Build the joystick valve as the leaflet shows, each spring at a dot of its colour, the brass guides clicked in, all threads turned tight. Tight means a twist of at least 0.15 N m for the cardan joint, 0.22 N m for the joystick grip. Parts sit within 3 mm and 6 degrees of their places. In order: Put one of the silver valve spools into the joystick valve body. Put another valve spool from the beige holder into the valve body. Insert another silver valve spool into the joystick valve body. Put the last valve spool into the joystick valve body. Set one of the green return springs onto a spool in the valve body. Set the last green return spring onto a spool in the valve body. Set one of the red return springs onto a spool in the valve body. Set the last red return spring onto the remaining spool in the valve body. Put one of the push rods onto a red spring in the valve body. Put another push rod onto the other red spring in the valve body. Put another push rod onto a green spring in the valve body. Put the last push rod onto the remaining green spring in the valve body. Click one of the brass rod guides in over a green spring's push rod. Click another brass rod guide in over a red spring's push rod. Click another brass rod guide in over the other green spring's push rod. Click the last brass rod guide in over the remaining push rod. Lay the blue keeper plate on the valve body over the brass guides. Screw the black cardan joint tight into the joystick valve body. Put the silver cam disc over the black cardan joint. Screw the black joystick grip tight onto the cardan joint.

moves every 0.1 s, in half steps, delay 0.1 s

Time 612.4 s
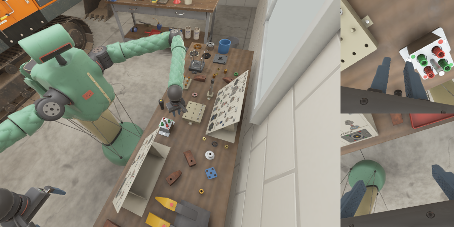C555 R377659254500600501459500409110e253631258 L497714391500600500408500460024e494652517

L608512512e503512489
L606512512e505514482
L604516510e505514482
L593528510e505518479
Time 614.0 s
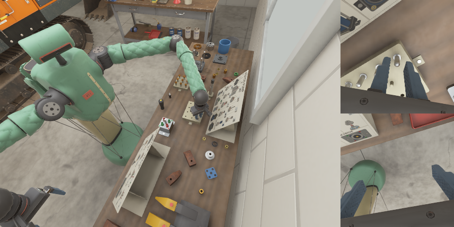C555 R377659254500600500459500409110e253631258 L531730394500600500408500460024e495660515

L500518503
L500508503
hold
hold
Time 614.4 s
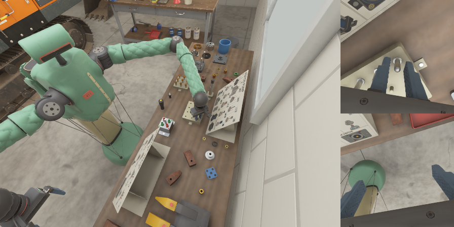C555 R377659254500600500459500409110e253631258 L531734394500600500408500460024e495663515

L499496501499500501476
hold
hold
hold
hold
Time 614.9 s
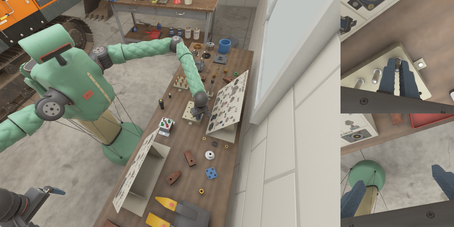C555 R377659254500600500459500409110e253631258 L531734394499600500408499460009e495663515

hold
L498482504e503490486
L498458504
L489438500
L466436493
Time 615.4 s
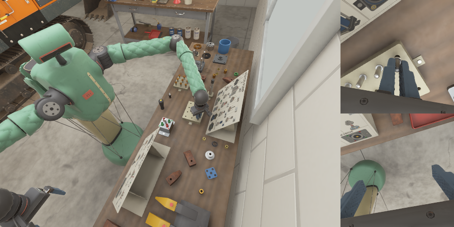C555 R377659254500600500459500409110e253630258 L531730394500600500408500460009e495660515

L440442485
L413460476e504484480
L394470470500500500500e504482478
L387474468
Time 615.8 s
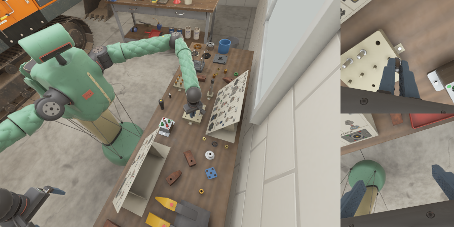C555 R377659254500600500459500409110e253630258 L520720391500600500408500460009e495656515

L387474468
L387474468
L388476470
L391476470e506484451
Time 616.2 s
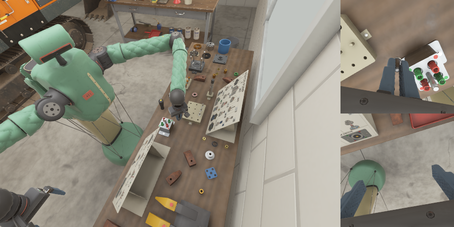C555 R377659254500600501459500409110e253631258 L494714383500600500409500460009e496653510

L408486473e506490451
L436504483
L464516493
L487510501
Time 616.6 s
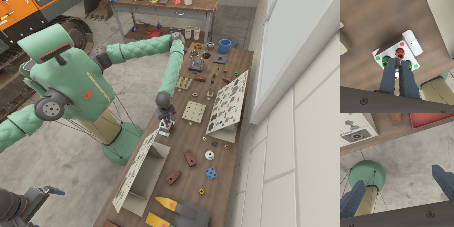C555 R377659254500600500459500409110e253630258 L478713378500600500408500460009e497651503

hold
hold
hold
L499506501
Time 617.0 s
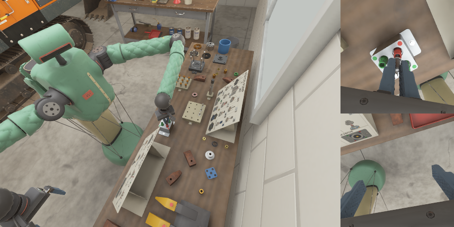C555 R377659254500600500459500409110e253630258 L477714378500600500408500460009e497652503

L499514501
L500518503
L500514503499500499512
hold
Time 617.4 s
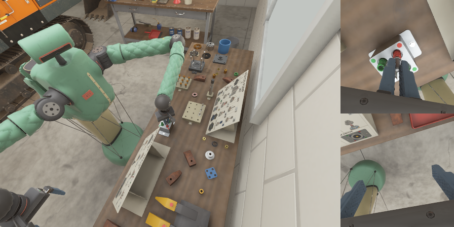C555 R377659254500600500459500409110e253630258 L477717377500600500408500460009e497653502

hold
hold
hold
hold
hold
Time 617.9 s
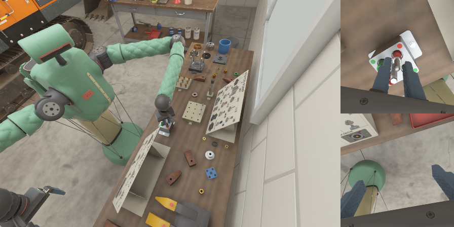C555 R377659254500600500459500409110e253630258 L477718377500600499408500460021e497654502

L500478503
L501460504
L512452508
L529458517
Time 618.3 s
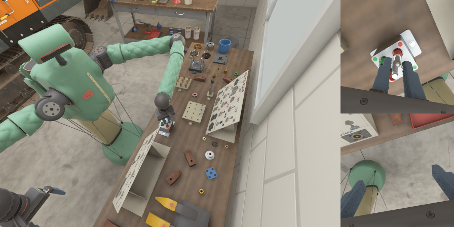C555 R377659254500600500459500409110e253630258 L478713378500600499408500460021e497652503

L558482531e496492525
L582506542501500501503
L594520547
L598524548
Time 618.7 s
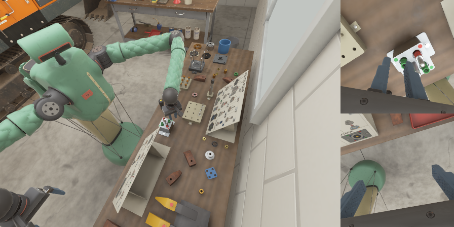C555 R377659254500600500459500409110e253630258 L491711384500600500409500460024e496650509

L601522548
L601522548e495514527
L598522548e495508521
L600520547
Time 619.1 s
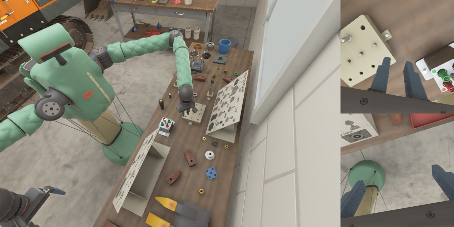C555 R377659254500600500459500409110e253630258 L511717393499600500408499460024e494654518

L597520547
L597522547
L571530536
L542534522
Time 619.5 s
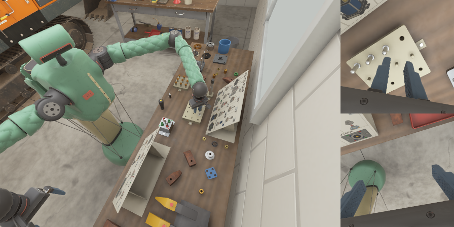C555 R377659254500600500459500409110e253631258 L531722402499600500408499460024e493657522

L518524511
hold
hold
hold
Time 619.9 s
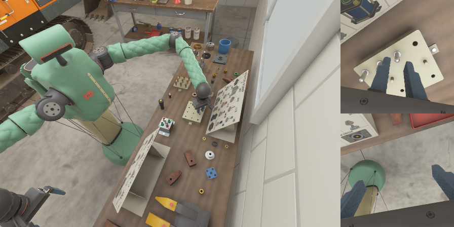C555 R377659254500600500459500409110e253631258 L535726404500600500408500460024e493659523

L498510504
L500522503e505508485
L500530503
L499524501
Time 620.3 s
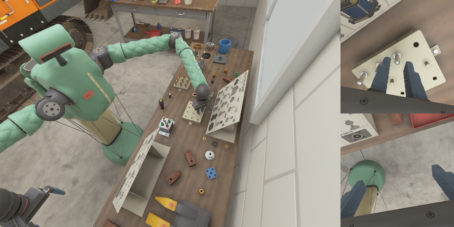C555 R377659254500600500459500409110e253631258 L535729404500600500408500460024e493660523

L497524503501500499500
L499516501
hold
hold
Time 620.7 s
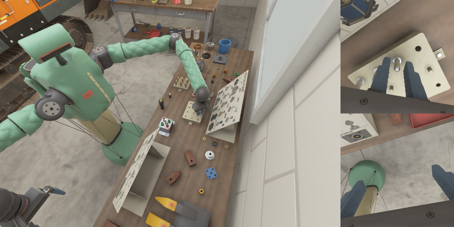C555 R377659254500600500459500409110e253630258 L535733404500600501408501460024e493662522

hold
L500498503500500500476
hold
hold
hold
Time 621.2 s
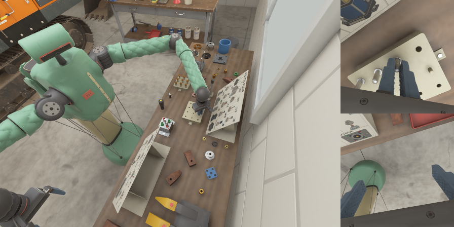C555 R377659254500600500459500409110e253630258 L535734404500600501408501460009e493662522

L497484503
L497458503
L489438500
L472434496e500474497
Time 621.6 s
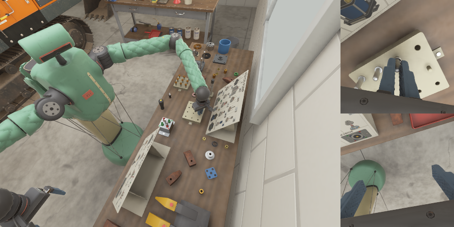C555 R377659254500600500459500409110e253630258 L535731404500600501408501460009e493661522

L442446490e500476497
L414462484e502486493
L398474480e502492493
L389478477e503492489
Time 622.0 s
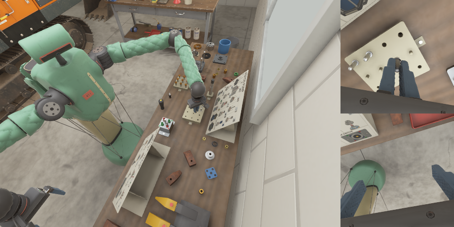C555 R377659254500600500459500409110e253631258 L527721402501600501408501460009e493656524

L391480478e505494479
L391478475499500501500e507492475
L391480478e507496472
L391478478e507490469
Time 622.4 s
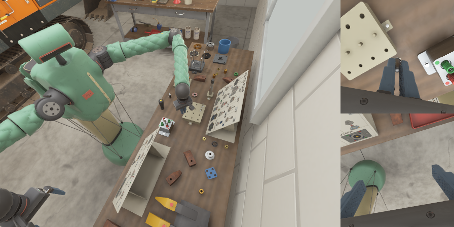C555 R377659254500600501459500409110e253630258 L502716396501600501409501460009e493653522

L392480480
L393476478
L412490481
L437508487
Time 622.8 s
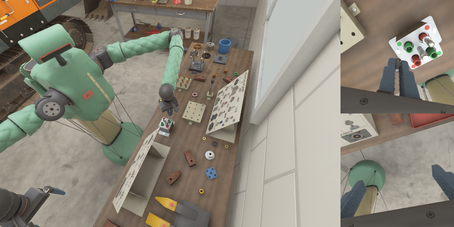C555 R377659254500600500459500409110e253631258 L483713392501600500409501460009e494651517

L468518497
L487512501
hold
hold
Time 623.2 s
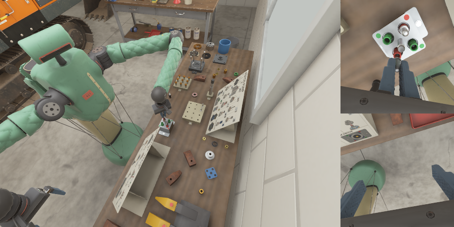C555 R377659254500600500459500409110e254631257 L472715389500600500409500460009e495652513

hold
L499504501
L499514501
L499516501
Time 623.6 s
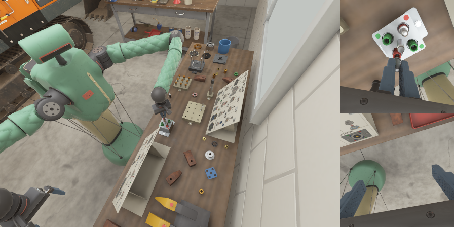C555 R377659254500600500459500409110e253631258 L472715389500600500409500460009e495652513

L500512503500500500512
L500506503
hold
L499498501
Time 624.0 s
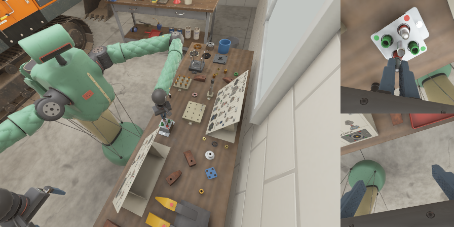C555 R377659254500600500459500409110e253631258 L472718389500600501409500460012e495654513

hold
hold
hold
L500478503
L501460504e500480497
